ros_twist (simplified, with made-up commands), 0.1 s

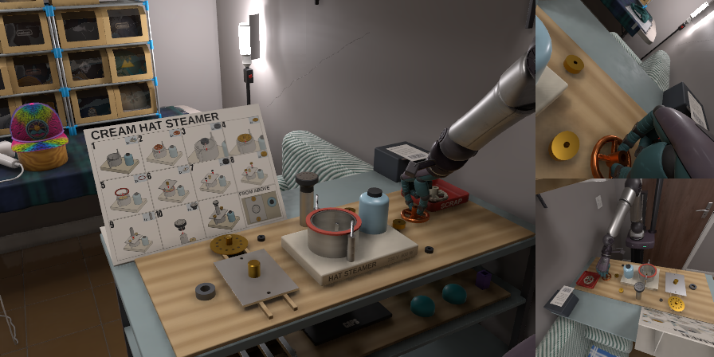R 571 -158 35, 0 -14 -99, 100 -8 1, 4, tips 15 32 124, 16 60 125, 6 43 73, -10 40 65, -21 39 59. Base. Camera -161 690 586, 79 -47 -40, -52 -85 -2

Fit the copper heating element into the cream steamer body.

twist: {linear: {x: 0.000, y: -0.002, z: 0.006}, angular: {x: 0.00, y: 0.00, z: 0.00}}
gripper: {position: 0.000}
thumb: {thumb_x: 0.000, thumb_y: 0.000, thumb_z: 0.000}
index: {index_x: 0.000, index_y: 0.000, index_z: 0.000}
middle: {middle_x: 0.000, middle_y: 0.001, middle_z: -0.013}
ring: {ring_x: 0.000, ring_y: 0.000, ring_z: -0.013}
little: {little_x: 0.000, little_y: 0.000, little_z: 0.000}
cmd_vel: {linear: {x: 0.000, y: 0.000}, angular: {z: 0.00}}
